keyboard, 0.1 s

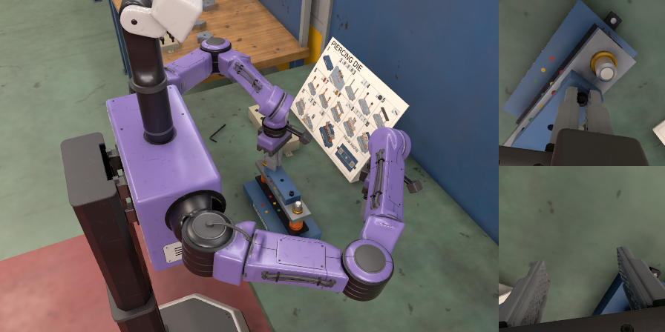R 317 924 767, 0 100 0, -53 0 -85, 72. L 63 911 904, 1 100 1, 62 -1 79, 11. Base. Camera 1077, 0 71 70, 100 1 0

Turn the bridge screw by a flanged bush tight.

L> e13 x11
